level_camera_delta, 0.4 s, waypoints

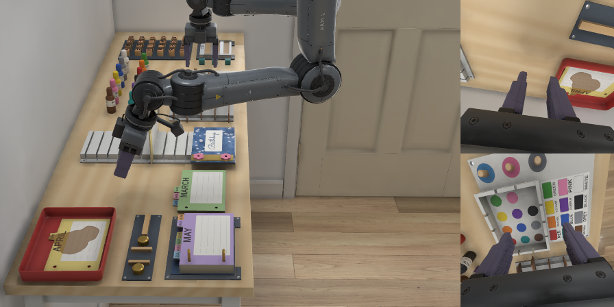R -85 781 1765, 0 100 -4, 100 0 -1, 75. L -240 768 1153, -36 93 0, 0 0 -100, 33. Base. Camera 872, 0 54 84, 100 -1 0

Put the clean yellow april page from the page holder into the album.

R500500500 L582485603500501529500 B500500500
